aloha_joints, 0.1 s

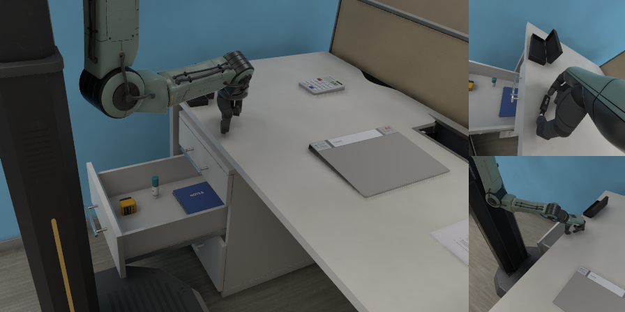R joints -16 -12 102 29 -65 -52, 403 201 760, 1 1 -100, 47 88 1, 38, tips 20 17 139, 20 96 140, 8 53 89, -13 48 80. Torso joints 718. Camera -138 -796 1394, 42 72 -55, 88 -46 7
[-0.283, -0.211, 1.781, 0.503, -1.129, -0.912, 0.33, 0.020, 0.017, 0.139, 0.020, 0.096, 0.140, 0.008, 0.053, 0.089, -0.013, 0.048, 0.080, 0.718]

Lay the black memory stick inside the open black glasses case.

[-0.282, -0.208, 1.766, 0.508, -1.118, -0.920, 0.34, 0.020, 0.016, 0.139, 0.020, 0.096, 0.140, 0.008, 0.053, 0.089, -0.013, 0.048, 0.080, 0.717]
